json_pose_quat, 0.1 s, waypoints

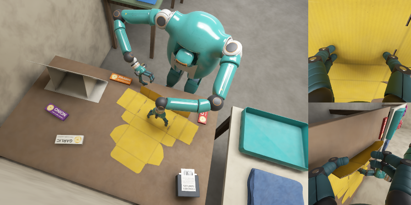R 327 -139 73, 8 83 -56, -19 56 80, 46, tips 0 -32 129, 12 31 131, -12 31 131. L 512 54 18, 4 0 -100, -6 100 -1, 114, tips 0 67 145, 12 -66 146, -12 -64 147. Base. Camera 948 247 1146, -42 -22 -88, -56 83 5
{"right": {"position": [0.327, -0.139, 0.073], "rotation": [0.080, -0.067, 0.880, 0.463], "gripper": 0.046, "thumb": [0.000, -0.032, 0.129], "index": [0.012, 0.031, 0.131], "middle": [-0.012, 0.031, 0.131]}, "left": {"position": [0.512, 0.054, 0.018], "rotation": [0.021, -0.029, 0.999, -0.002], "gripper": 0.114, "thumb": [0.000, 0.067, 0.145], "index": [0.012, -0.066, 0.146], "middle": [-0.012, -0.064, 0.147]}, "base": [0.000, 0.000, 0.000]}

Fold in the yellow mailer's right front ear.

{"right": {"position": [0.353, -0.139, 0.066], "rotation": [0.081, -0.064, 0.881, 0.461], "gripper": 0.047, "index": [0.012, 0.031, 0.130]}, "left": {"position": [0.512, 0.054, 0.013], "rotation": [0.021, -0.030, 0.999, -0.006], "gripper": 0.100, "thumb": [0.000, 0.061, 0.147], "index": [0.012, -0.063, 0.147], "middle": [-0.012, -0.065, 0.147]}, "base": [0.000, 0.001, -0.001]}
